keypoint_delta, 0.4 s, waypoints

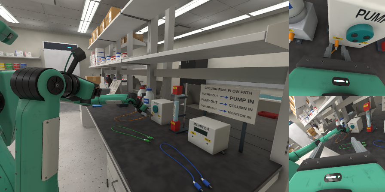R -181 52 487, 20 11 97, 92 32 -22, 95. L 47 332 1031, 64 68 36, 49 0 -87, 30. Base. Camera 1293, 0 18 98, 100 -2 0

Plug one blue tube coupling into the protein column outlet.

R529524511591522500544511447 L423468504505497493503497502 B500500500
